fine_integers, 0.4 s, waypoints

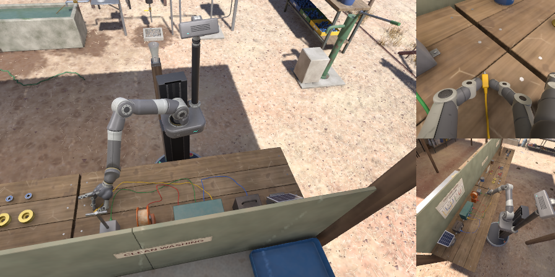R 454 -639 23, 41 -56 -72, -79 -61 2, 13, tips 0 -20 176, 30 125 157, 0 17 178, -30 125 157. Camera 1230 -258 1554, -57 24 -79, 32 94 6
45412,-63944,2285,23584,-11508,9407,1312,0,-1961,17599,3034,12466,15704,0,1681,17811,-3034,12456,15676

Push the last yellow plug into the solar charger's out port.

45244,-64055,1974,23512,-11600,9368,0,0,1235,15833,3034,11661,16410,0,-2926,14847,-3034,11737,16297
